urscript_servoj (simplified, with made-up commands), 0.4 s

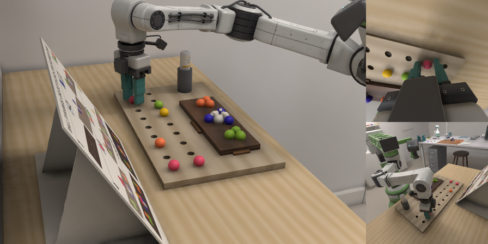R joints 35 99 -82 75 97 -100 2, 961 -48 35, 0 0 -100, 62 -79 -1, 36. Torso joints 196. Camera 954 1120 532, -10 -89 -44, -99 10 1
servoj([0.6183, 1.7252, -1.4332, 1.3050, 1.6909, -1.7431, 0.0403])
rq_move(157)
set_torso([0.196])

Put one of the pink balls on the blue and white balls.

servoj([0.6201, 1.7201, -1.4347, 1.3068, 1.6868, -1.7398, 0.0396])
rq_move(203)
